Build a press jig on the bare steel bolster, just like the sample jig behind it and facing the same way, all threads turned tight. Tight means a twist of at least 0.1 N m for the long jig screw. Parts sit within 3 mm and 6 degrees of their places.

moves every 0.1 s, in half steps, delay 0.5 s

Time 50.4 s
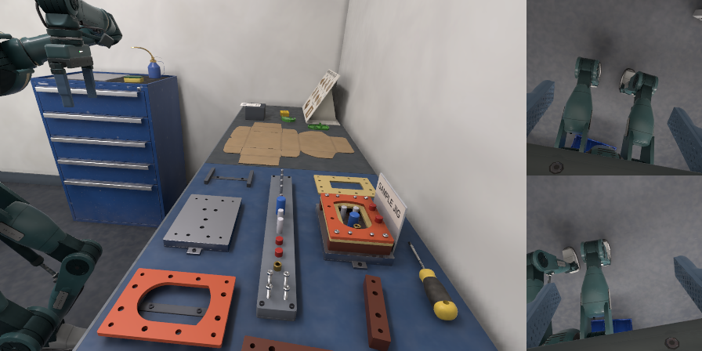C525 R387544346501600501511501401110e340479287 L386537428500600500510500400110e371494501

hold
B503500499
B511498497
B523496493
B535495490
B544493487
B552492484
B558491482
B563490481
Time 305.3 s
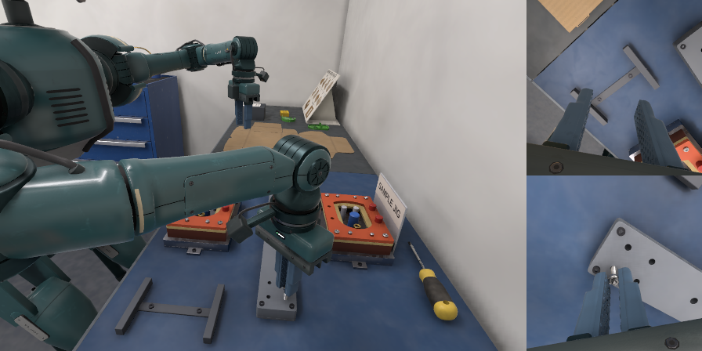C525 R515588332500600501434500575010e451528291 L487557460500600500554500416042e439513518

R490442507500486500500
R480448513500474500500
R468460522499468501500
R459474530500464503500
R455482534501462501500
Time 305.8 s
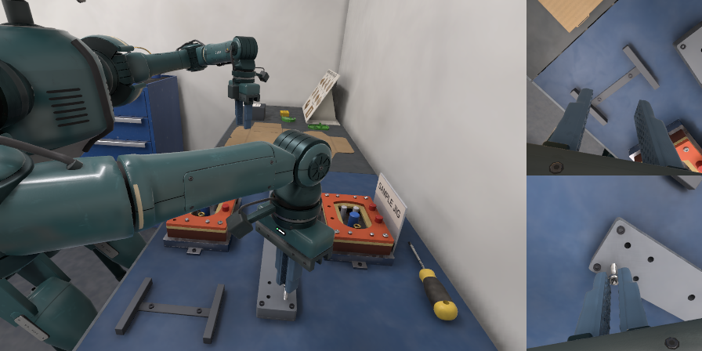C525 R515584332500600501434500575010e451527291 L487557460500600500554500416042e439513518

R454486532500462500500
R454488532500462500500
R452490534501462501500
R452492534501462501500
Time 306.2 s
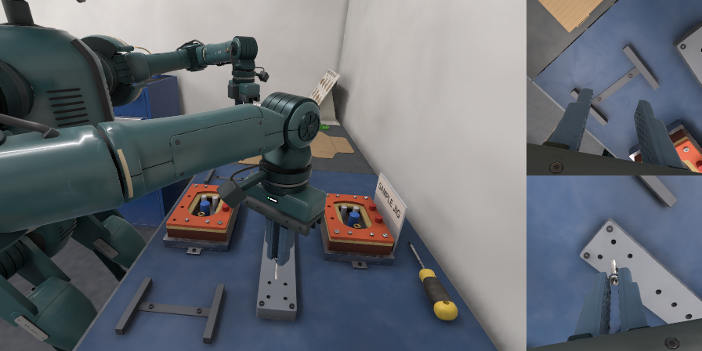C525 R510574336500600500421500561010e450523289 L487557460500600500554500416042e439513518

R452492534500462500500
R452494534500462500500
R452494534500462503500
R455496534500462503500e506494503
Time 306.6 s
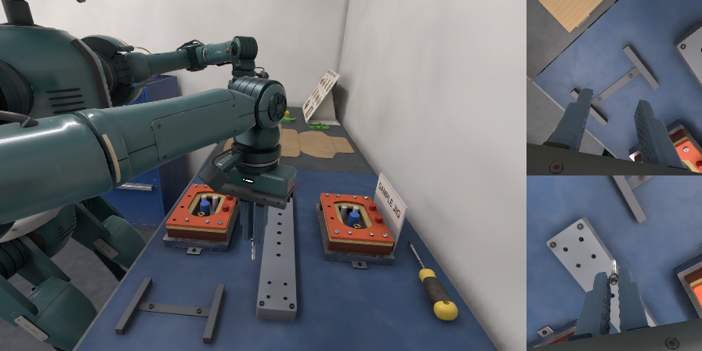C525 R500571343500600501406500535010e449522287 L487557460500600500554500416042e439513518

R453496535500462500500e505494506
R451498535500462500500e505496506
R452498534500462500500e507500507
R454500532501462501500e509498513
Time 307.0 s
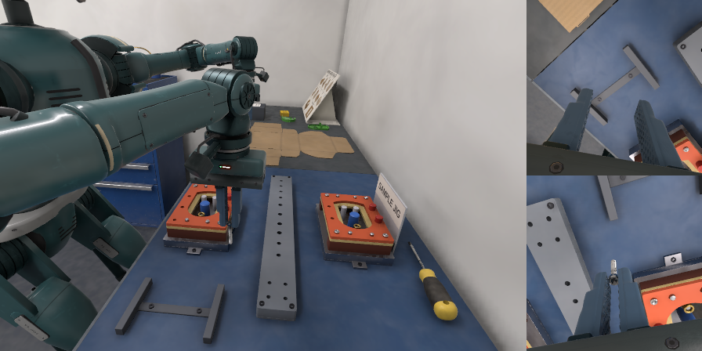C525 R489570351500600501400500507010e448521287 L487557460500600500554500416042e439513518

R452500534501462501500
R452502534500462500500
R453504535500462500500
R455506534500464500500
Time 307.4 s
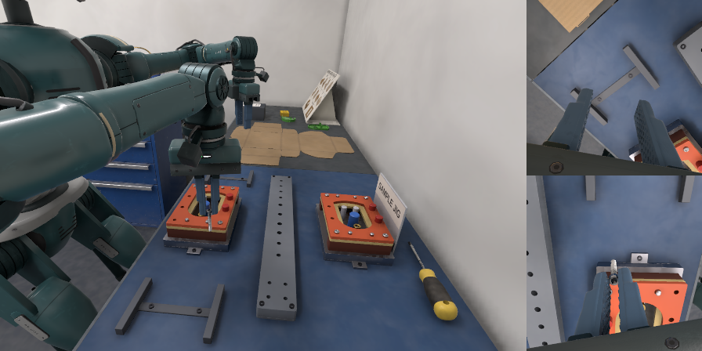C525 R479569358500600501402500478010e449520288 L487557460500600500554500416042e439513518

R455508531500464500500
R461512528500466500500
R469516523501472501500
R484512512501486501500
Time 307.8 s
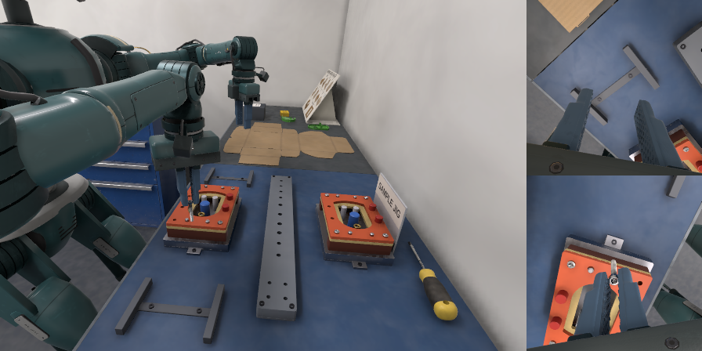C525 R468569366500600501413500451010e452520291 L487557460500600500554500416042e439513518

R494504503
hold
R500500500500500500500
hold
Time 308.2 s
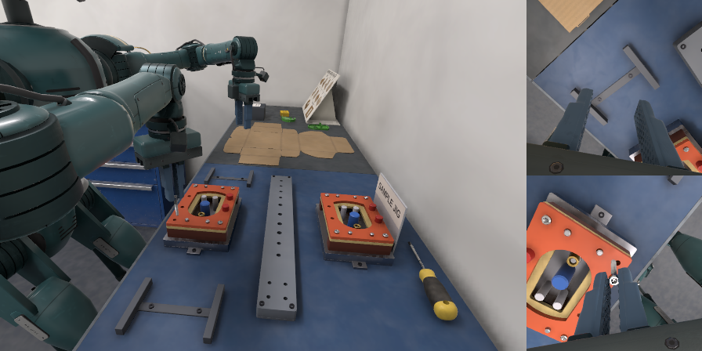C525 R459571372500600501429501430010e455521296 L486557460500600500554500416042e439513518

R500504497
R500510497
R499512499
R500512500
R500516500
R500524500
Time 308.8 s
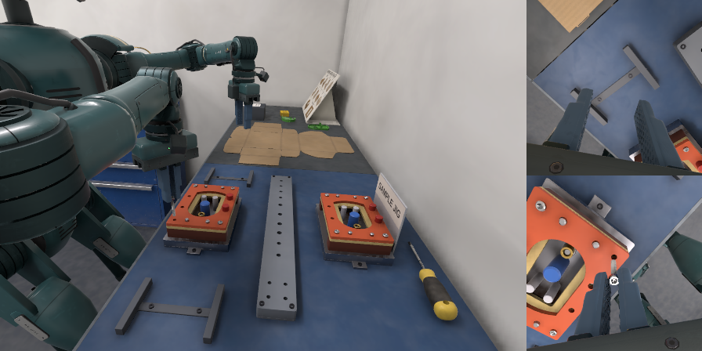C525 R458572373500600501431501427010e456522297 L487557460500600500554500416042e439513518

R500530500
R500530500
R501528499
R501526499
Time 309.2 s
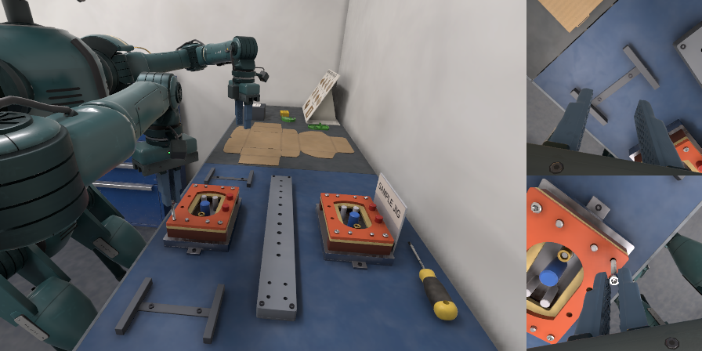C525 R458574373500600501431501427010e456523297 L487557460500600500554500416042e439513518

R501516501
hold
R500502500499500499500
hold
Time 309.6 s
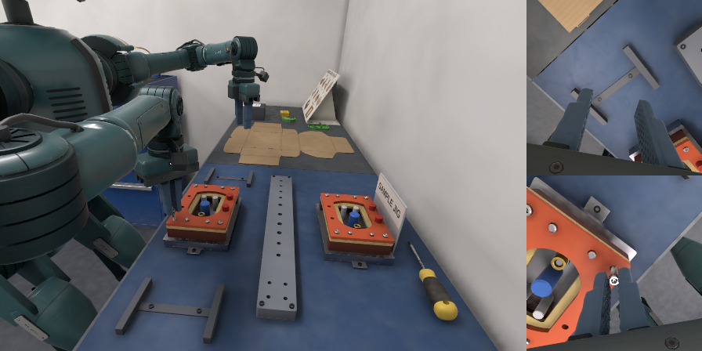C525 R458580373500600501431501427010e455527297 L487557460500600500554500416042e439513518

hold
R500502500500544500500
R500502500500590500500
R500502500500608500500e500504500
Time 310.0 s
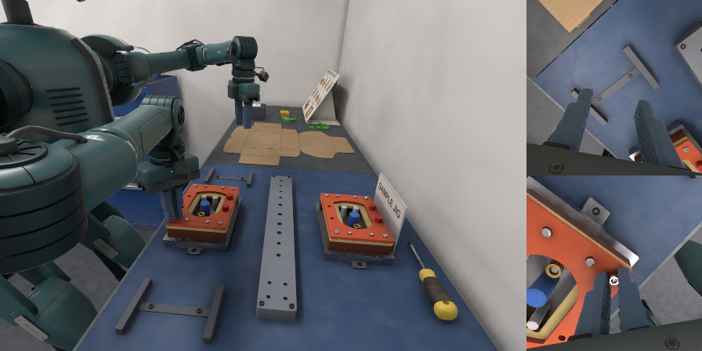C525 R458584373500600501431501427010e455529297 L486557460500600500554500416042e439513518

R500502500500610500500
R500502500500610500500
R500502500500610500500
R500502500500610500500
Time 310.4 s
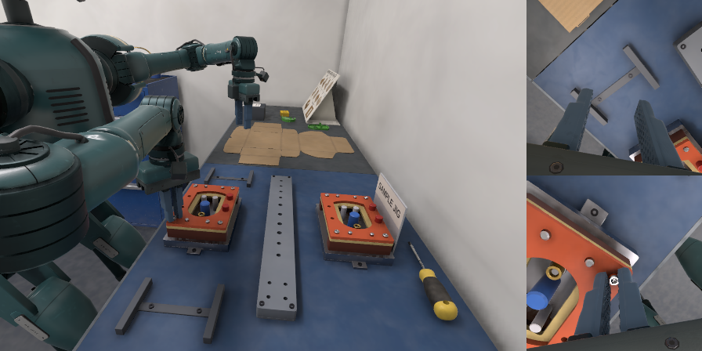C525 R458584373500600501423501437010e455529297 L486557460500600500554500416042e439513518

R500502500500610500500
R500502500500612500500
R500502500500608500500
R499502501500610500500
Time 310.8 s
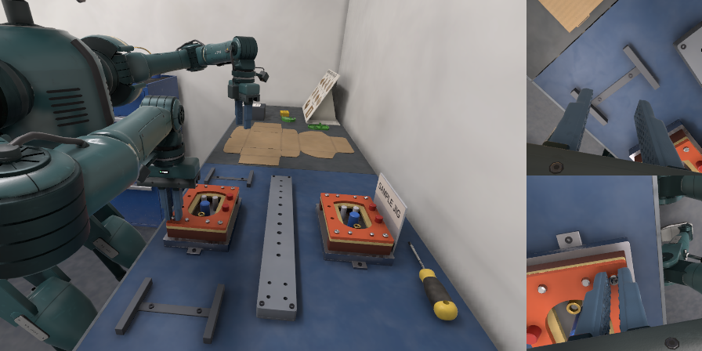C525 R458584373500600501401500512010e455530297 L486557460500600500554500416042e439513518

R499502501500610500500e499508499
R499502501500608500500
R499502501500610500500
R499502501500610500500
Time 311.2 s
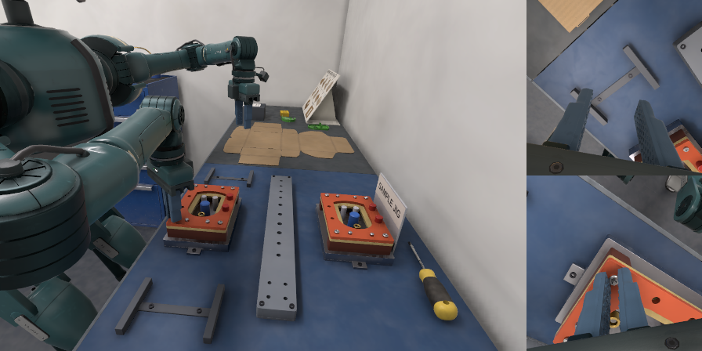C525 R458584373500600501441499581010e455533297 L487557460500600500554500416042e439513518

R499502501500602500500
R499502501500564500500
R500502503500524500500
hold
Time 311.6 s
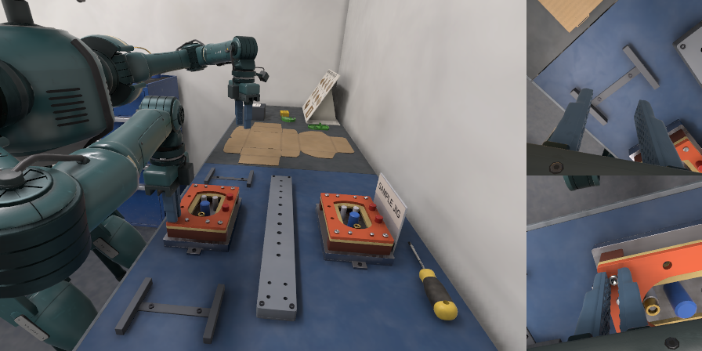C525 R458584373500600501518499598010e454535297 L487557460500600500554500416042e439513518

hold
R499502501501500501510
R499502501501500501505
R501502501
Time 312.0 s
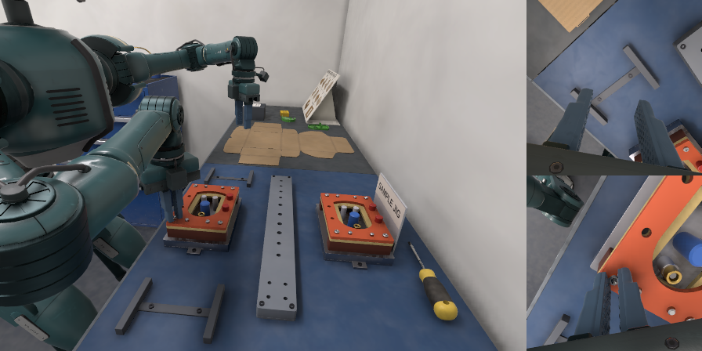C525 R458584373500600501576499566010e454538297 L487557460500600500554500416042e439513518

hold
R500500500500492500500
R500500500500454500500
R500498500501414499500
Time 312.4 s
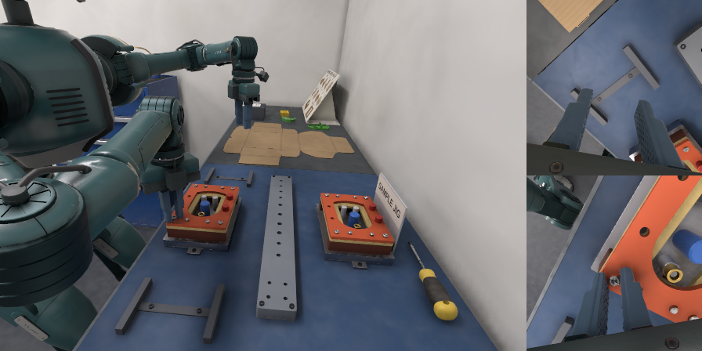C525 R458584373500600501577499564015e454538297 L487557460500600500554500416042e439513518

R500498500501394499500e503480500
R499500499500388500500
R500500500500390500500
R500500500500388500500
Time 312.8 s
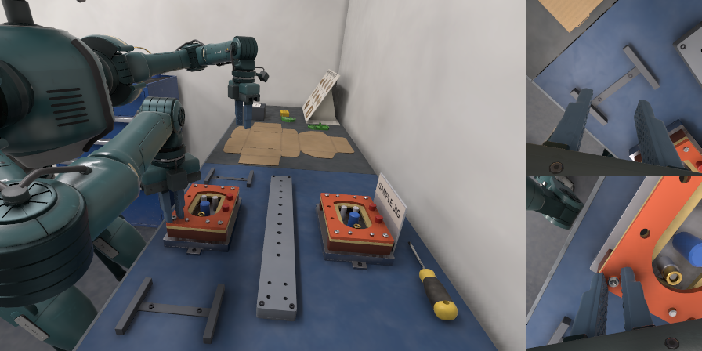C525 R458584373500600501572499569015e454538297 L487557460500600500554500416042e439513518

R500500500500388500500
R500500500500388500500
R500500500500388500500
R500500500500390500500e503484500
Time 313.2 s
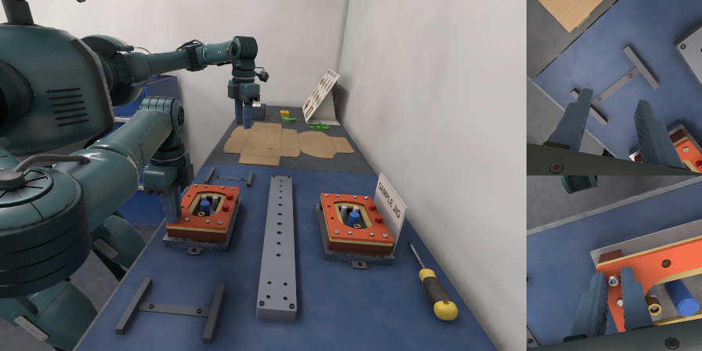C525 R458584373500600501502499600015e454535297 L487557460500600500554500416042e439513518

R500500500500390500500
R500498500500388500500
R499500499501388501500
R501500499501388501500
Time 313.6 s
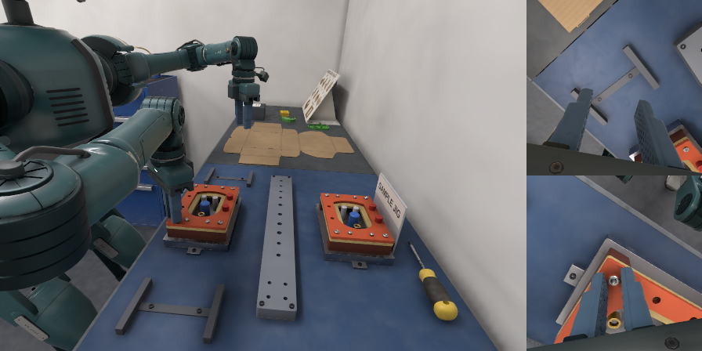C525 R458584373500600501427499568015e455533297 L487557460500600500554500416042e439513518

R501500499500390500500
R500500500500390500500
R500500500500388500500e503484503
R500500500500388500500
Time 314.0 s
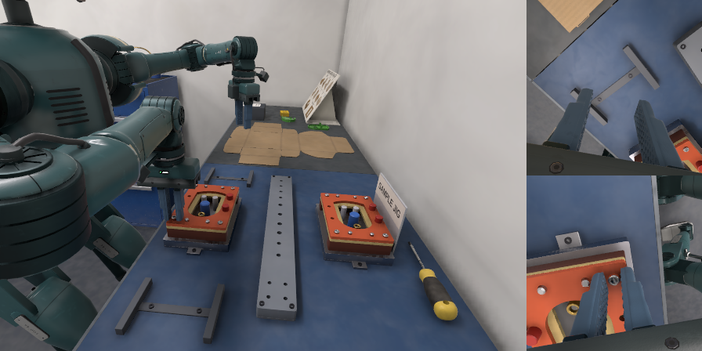C525 R458584373500600501400500492015e455530297 L487557460500600500554500416042e439513518

R500498500500390500500
R500500500500390500500
R500500500500388500500
R500500500500396500500
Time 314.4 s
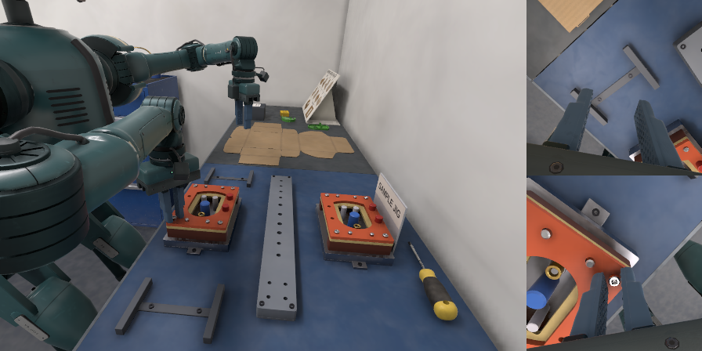C525 R458584373500600501439500421015e455529297 L487557460500600500554500416042e439513518

R500500500500436500500
R500500500500476500500
R500500500500496500500
R500498500500500500485
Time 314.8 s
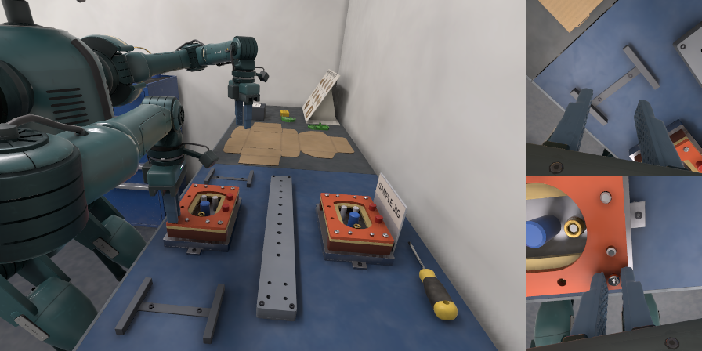C525 R458584373500600501517500402015e456526297 L487557460500600500554500416042e439513518

hold
hold
hold
R500500500500508500500
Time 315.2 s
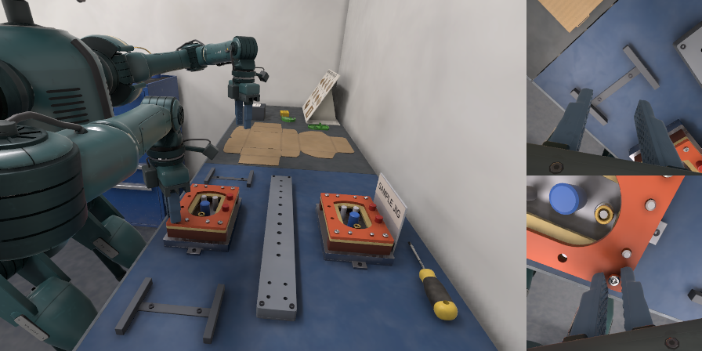C525 R458584373500600501555500416015e456526297 L487557460500600500554500416042e439513518

R500500500500548500500
R500500500500588500500
R500500500500606500500e500502500
R500500500500610500500
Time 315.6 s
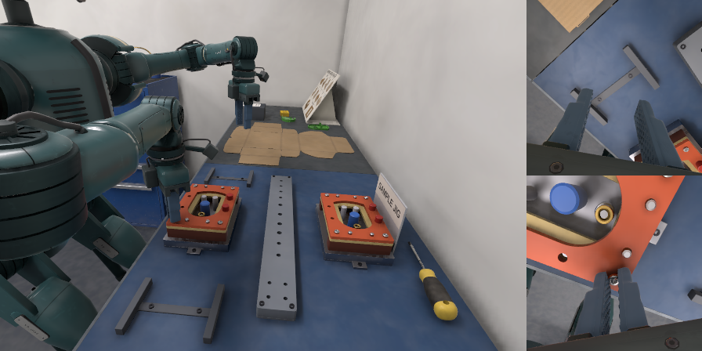C525 R458584373500600501555500416010e456526297 L487557460500600500554500416042e439513518

R500500500500612500500
R500500500500610500500
R500500500500612500500
R500500500500612500500
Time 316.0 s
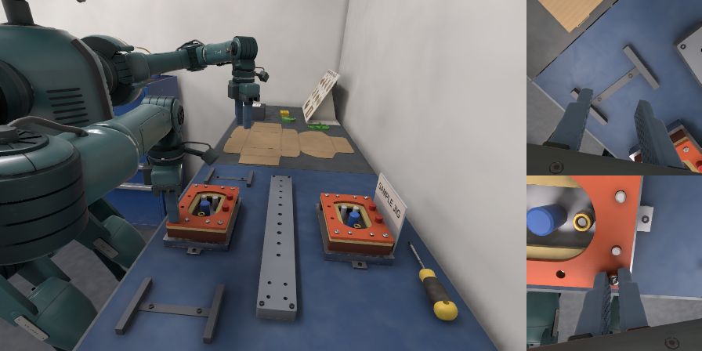C525 R458584373500600501513501401010e455527297 L487557460500600500554500416042e439513518

R500500500500612500500
R500500500500610500500e500502503
R500500500500610500500
R500500500500612500500
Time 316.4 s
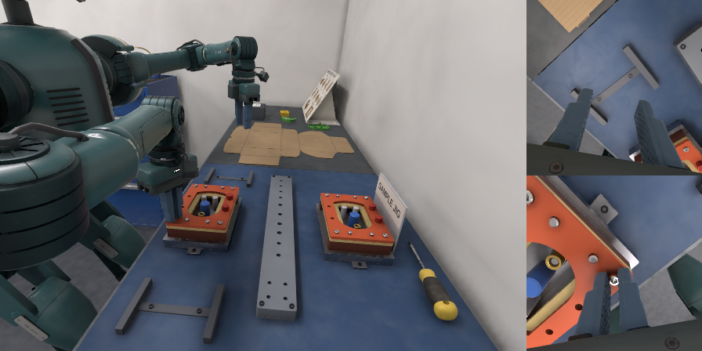C525 R458584373500600501436500423010e455528297 L487557460500600500554500416042e439513518

R500500500500612500500
R500500500500612500500
R500500500500610500500
R500500500500610500500
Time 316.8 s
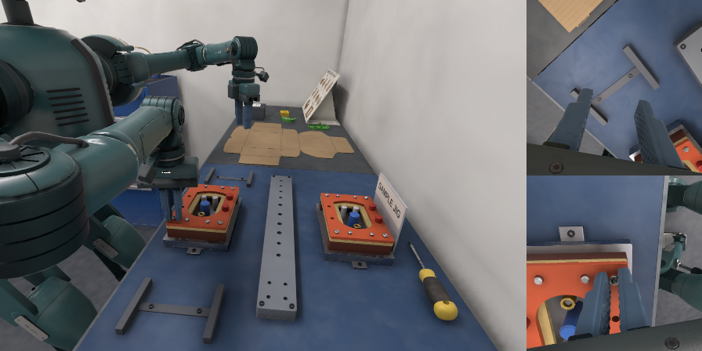C525 R458584373500600501400500496010e455530297 L487557460500600500554500416042e439513518

R500500500500610500500
R500500500500610500500
R500500500500610500500e500504503
R500500500500612500500
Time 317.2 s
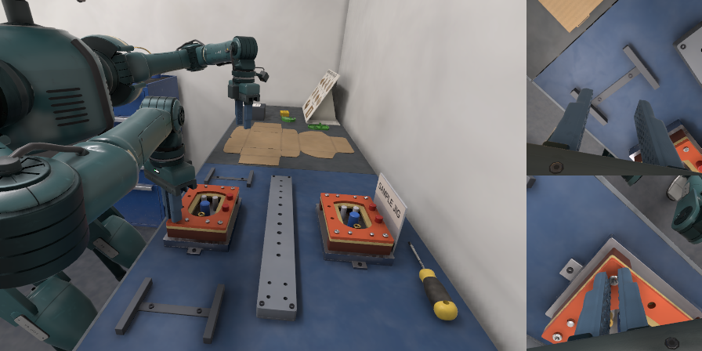C525 R458584373500600501431499572010e455532297 L487557460500600500554500416042e439513518

R500500500500612500500
R500500500500606500500
R500500500500564500500
R500500500500524500500
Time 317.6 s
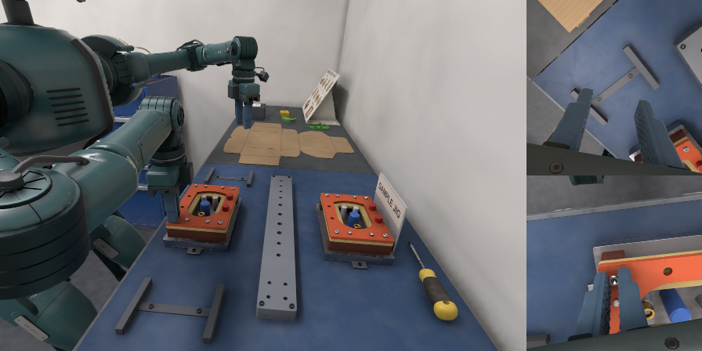C525 R458584373500600501506499600010e454535297 L487557460500600500554500416042e439513518

hold
hold
R500500500500500500510
R500500500500500500505
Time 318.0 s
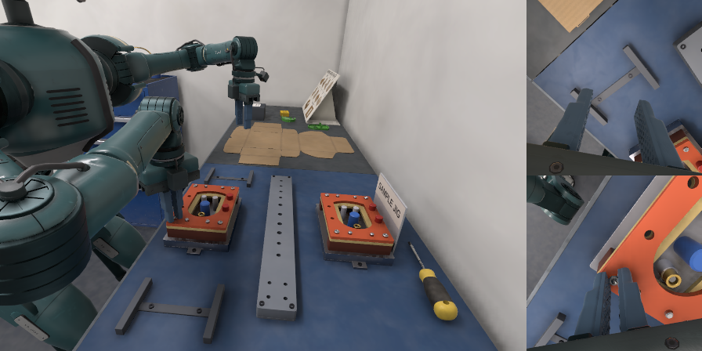C525 R458584373500600501574499567010e454537297 L487557460500600500554500416042e439513518

hold
hold
R500500500500492500500
R500500500500452500500
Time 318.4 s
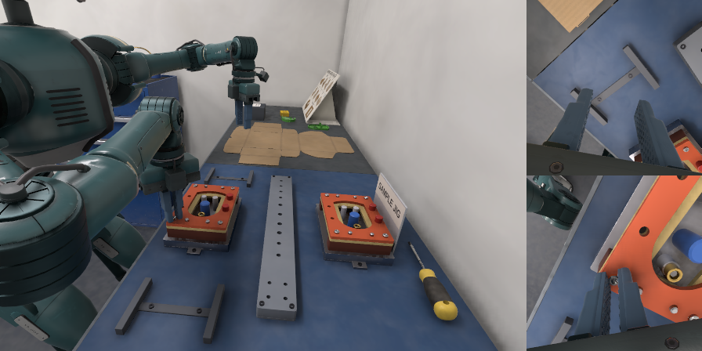C525 R458584373500600501577499564010e454537297 L487557460500600500554500416042e439513518

R500500500500412500500
R500500500500392500500
R500500500500390500500
R500500500500390500500e503482497
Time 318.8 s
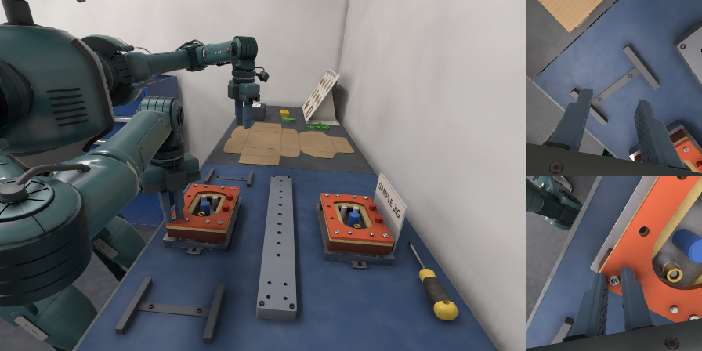C525 R458584373500600501577499564015e454537297 L487557460500600500554500416042e439513518

R500500500500388500500
R500500500500388500500
R500500500500390500500
R500500500500390500500
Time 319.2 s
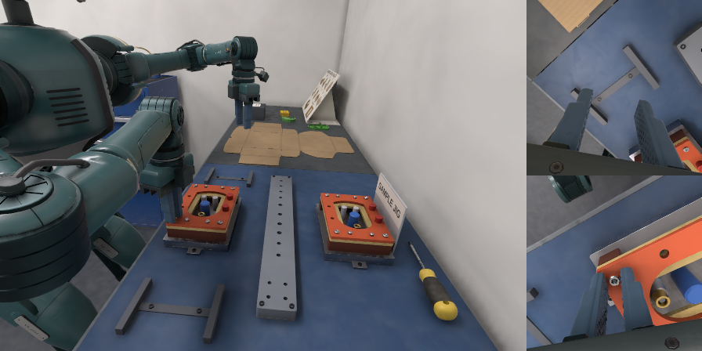C525 R458584373500600501523499597015e454536297 L487557460500600500554500416042e439513518

R500500500500388500500
R500500500500388500500
R500500500500390500500
R500500500500390500500e503484503
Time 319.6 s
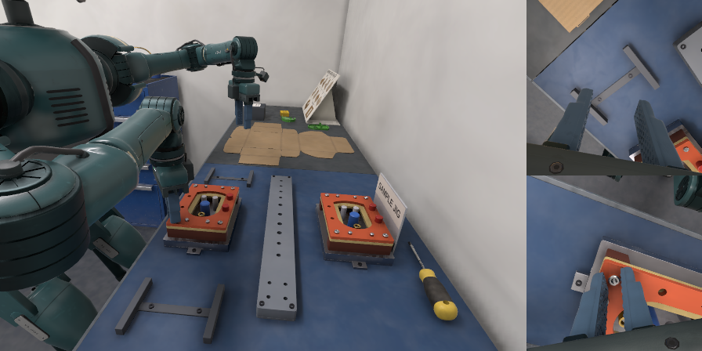C525 R458584373500600501443499582015e455533297 L487557460500600500554500416042e439513518

R500500500500388500500
R500498500500388500500
R500500500500388503500
R500500500499390501500
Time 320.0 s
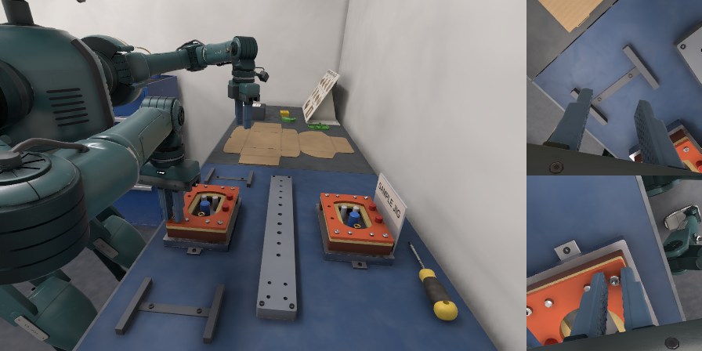C525 R458584373500600501401500513015e455531297 L487557460500600500554500416042e439513518

R500500500500388500500
R500500500500388500500
R501500499500390500500e500488497
R500500500500390500500
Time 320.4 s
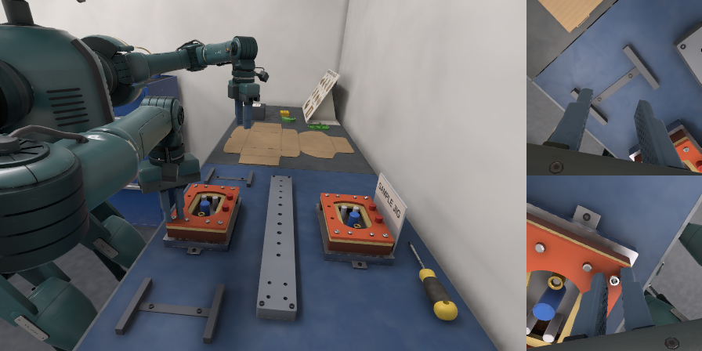C525 R458584373500600501424501435015e455529297 L487557460500600500554500416042e439513518

R500500500500396500500
R500500500500436500500
R500500500500476500500
hold
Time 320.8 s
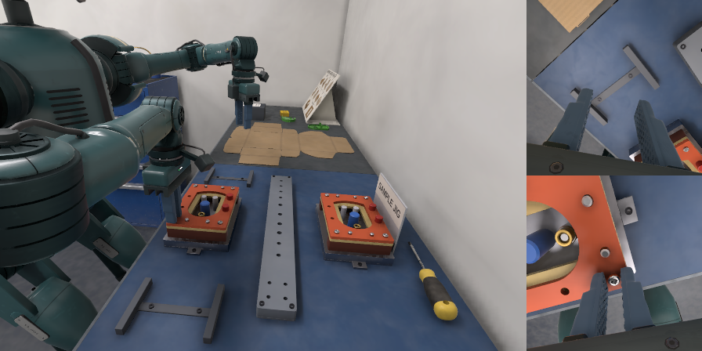C525 R458584373500600500497500400015e456527297 L487557460500600500554500416042e439513518

R500500500500500500485
hold
hold
hold
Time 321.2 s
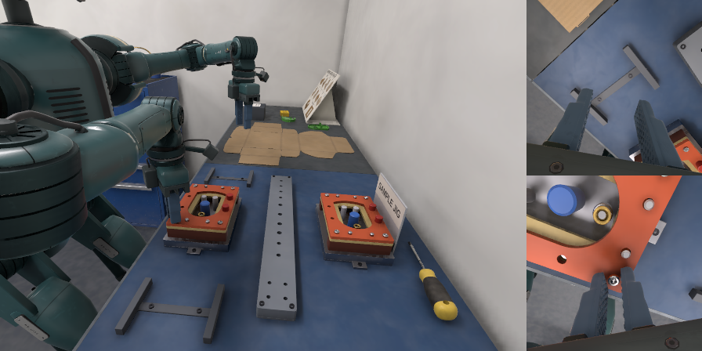C525 R458584373500600501554500416015e456526297 L487557460500600500554500416042e439513518

R500500500500508500500
R500500500500546500500
R500500500500588500500
R500500500500608500500e500502500
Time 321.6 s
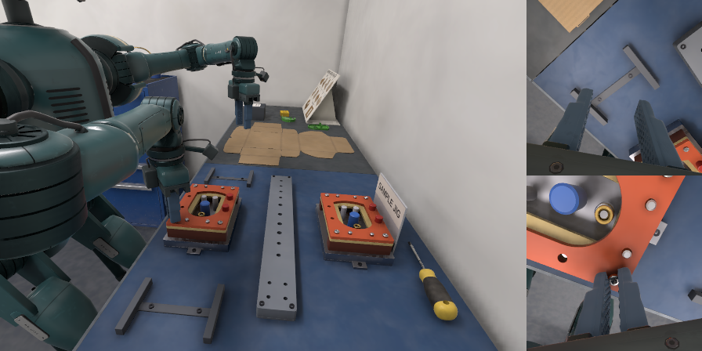C525 R458584373500600501554500416010e456526297 L487557460500600500554500416042e439513518

R500500500500612500500
R500500500500610500500
R500500500500612500500
R500500500500612500500
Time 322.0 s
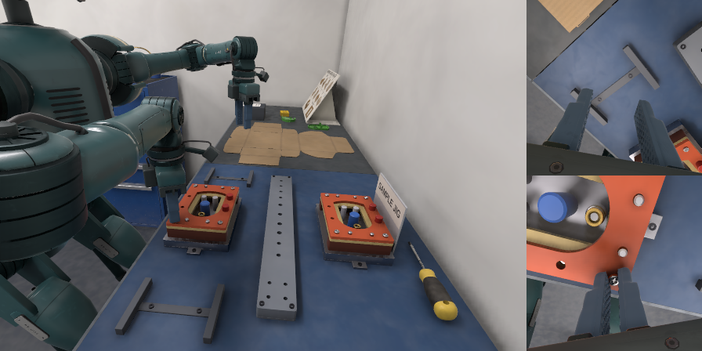C525 R458584373500600501533500406010e456526297 L487557460500600500554500416042e439513518

R500500500500612500500
R500500500500610500500
R500500500500612500500
R500500500500612500500e500502503
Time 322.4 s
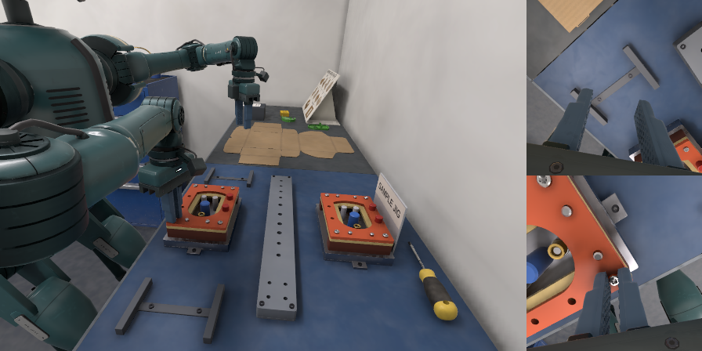C525 R458584373500600501453500412010e455527297 L487557460500600500554500416042e439513518

R500500500500612500500
R500500500500612500500
R500500500500610500500
R500500500500610500500
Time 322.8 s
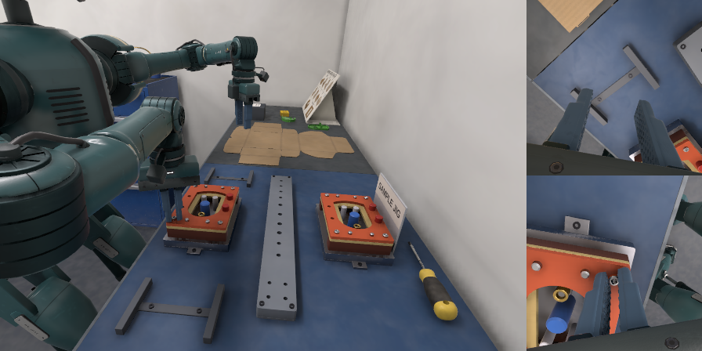C525 R458584373500600501403500476010e455530297 L487557460500600500554500416042e439513518

R500500500500610500500
R500500500500610500500
R500500500500612500500
R500500500500612500500
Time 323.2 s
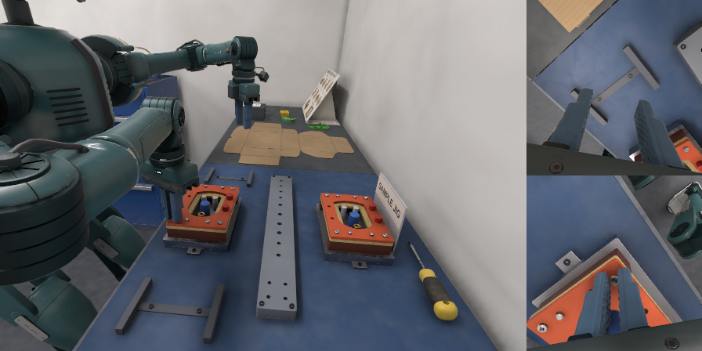C525 R458584373500600501417499556010e455531297 L487557460500600500554500416042e439513518

R500500500500612500500e500504503
R500500500500610500500
R500500500500604500500
R500500500500564500500
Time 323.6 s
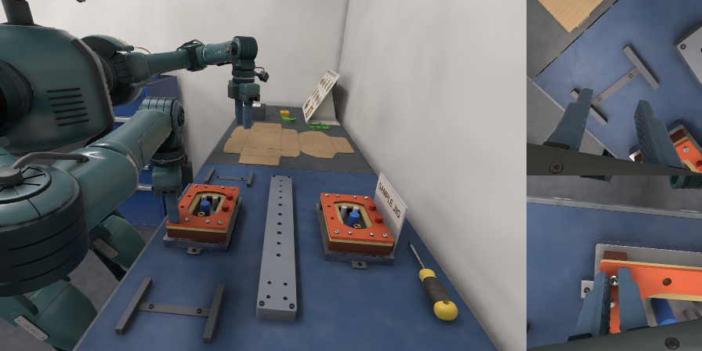C525 R458584373500600502485498599010e454534297 L487557460500600500554500416042e439513518

R500500500500524500500
hold
hold
R500500500500500500510
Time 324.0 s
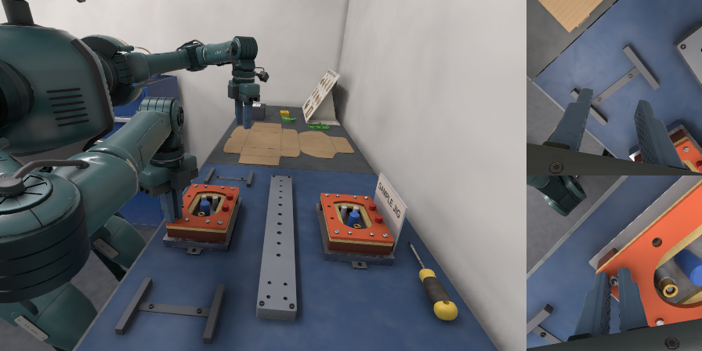C525 R458584373500600501563499578010e454536297 L487557460500600500554500416042e439513518

R500500500500500500505
R500500500500492500500
R500500500500454500500
R500500500500412500500
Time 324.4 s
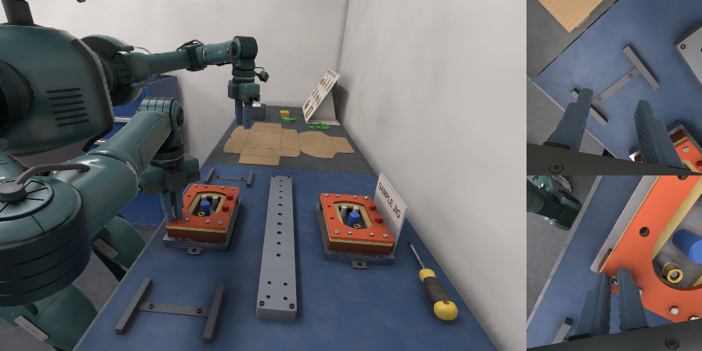C525 R458584373500600501577499564010e454537297 L487557460500600500554500416042e439513518

R500500500500392500500
R500500500500388500500
R500498500500388500500
R500500500500390500500
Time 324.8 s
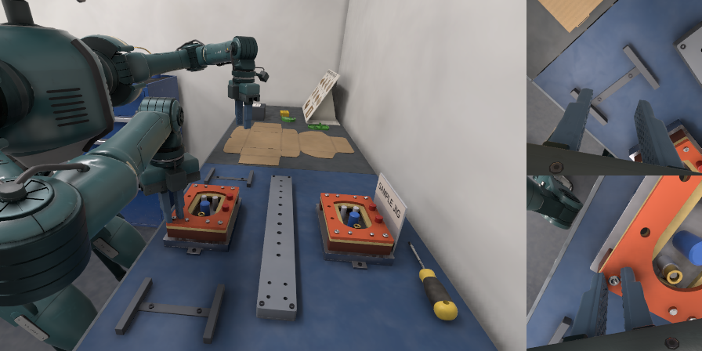C525 R458584373500600501573499569015e454537297 L487557460500600500554500416042e439513518

R500500500500388500500e503484500
R500500500500388500500
R500500500500388500500
R500500500500388500500
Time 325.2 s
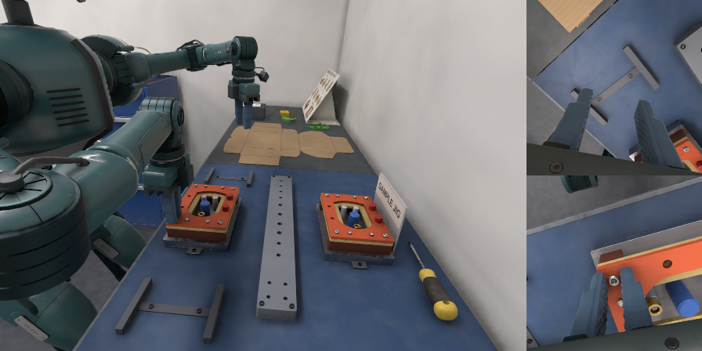C525 R458584373500600501502499600015e454535297 L487557460500600500554500416042e439513518

R500498500500388500500
R500500500500388500500
R500500500500388500500e503486503
R500500500500390500500
